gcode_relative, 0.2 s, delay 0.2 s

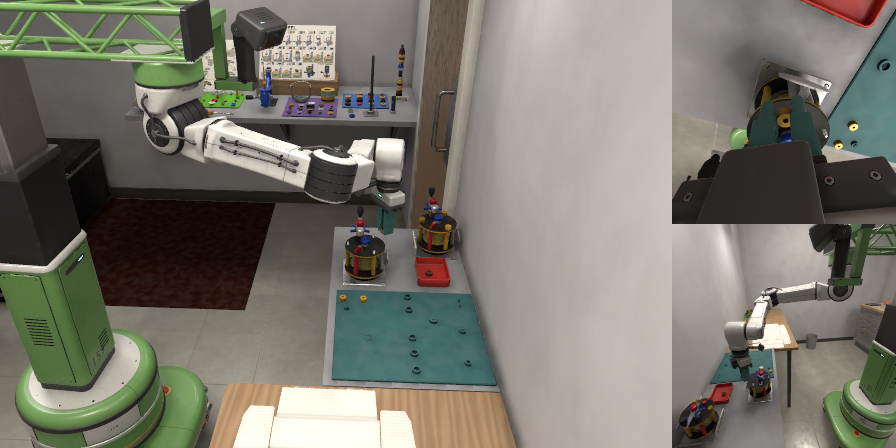R 805 200 138, 0 -1 -100, 55 -83 1, 17. Base. Camera 784 -1064 897, -8 86 -51, 99 10 1

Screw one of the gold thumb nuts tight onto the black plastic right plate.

G91 G1 X-1.3 Y0.0 Z-0.7 A0.0 B0.0 C0.0 S0.4
